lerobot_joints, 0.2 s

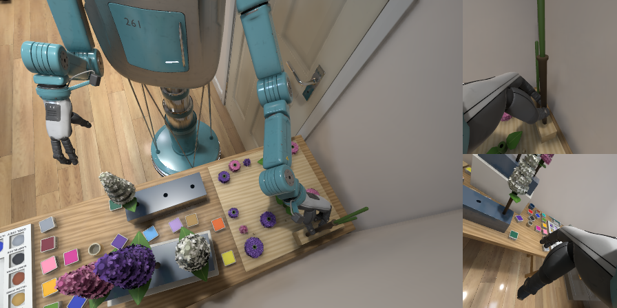R joints 13 3 -16 131 -5 -104 15, 416 -162 171, 0 0 -100, 100 0 0, 96, tips 15 -12 123, 21 106 124, 4 106 125. L joints 39 28 -18 64 -18 -83 133, 582 528 120, 58 27 -77, 42 -91 0, 0, tips 15 -35 124, 16 -56 125, 6 -44 67. Torso joints 407. Base. Camera 696 230 761, -45 5 -89, -8 99 10
{"right_j1.pos": 13.4, "right_j2.pos": 3.2, "right_j3.pos": -15.9, "right_j4.pos": 130.7, "right_j5.pos": -4.6, "right_j6.pos": -103.8, "right_j7.pos": 14.6, "right_grip.pos": 100, "right_thumb_x.pos": 15.0, "right_thumb_y.pos": -12.0, "right_thumb_z.pos": 123.1, "right_index_x.pos": 21.2, "right_index_y.pos": 105.6, "right_index_z.pos": 124.3, "right_middle_x.pos": 4.0, "right_middle_y.pos": 106.3, "right_middle_z.pos": 125.3, "left_j1.pos": 39.1, "left_j2.pos": 27.5, "left_j3.pos": -18.0, "left_j4.pos": 64.0, "left_j5.pos": -18.3, "left_j6.pos": -82.6, "left_j7.pos": 132.8, "left_grip.pos": 0, "left_thumb_x.pos": 15.1, "left_thumb_y.pos": -35.0, "left_thumb_z.pos": 123.7, "left_index_x.pos": 16.0, "left_index_y.pos": -56.2, "left_index_z.pos": 125.1, "left_middle_x.pos": 6.3, "left_middle_y.pos": -43.9, "left_middle_z.pos": 67.3, "t1.pos": 407.0, "forward.pos": 0.0, "left.pos": 0.0, "turn_left.pos": 0.0}

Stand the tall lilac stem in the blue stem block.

{"right_j1.pos": 13.4, "right_j2.pos": 3.2, "right_j3.pos": -16.0, "right_j4.pos": 130.7, "right_j5.pos": -4.6, "right_j6.pos": -103.7, "right_j7.pos": 14.6, "right_grip.pos": 100, "right_thumb_x.pos": 15.0, "right_thumb_y.pos": -12.0, "right_thumb_z.pos": 123.1, "right_index_x.pos": 21.2, "right_index_y.pos": 105.6, "right_index_z.pos": 124.3, "right_middle_x.pos": 4.0, "right_middle_y.pos": 106.3, "right_middle_z.pos": 125.3, "left_j1.pos": 34.9, "left_j2.pos": 30.6, "left_j3.pos": -18.1, "left_j4.pos": 78.0, "left_j5.pos": -16.0, "left_j6.pos": -90.8, "left_j7.pos": 130.2, "left_grip.pos": 0, "left_thumb_x.pos": 16.3, "left_thumb_y.pos": -49.5, "left_thumb_z.pos": 119.0, "left_index_x.pos": 18.1, "left_index_y.pos": -42.0, "left_index_z.pos": 119.7, "left_middle_x.pos": 6.3, "left_middle_y.pos": -43.8, "left_middle_z.pos": 66.1, "t1.pos": 407.3, "forward.pos": 0.0, "left.pos": -0.3, "turn_left.pos": 0.0}
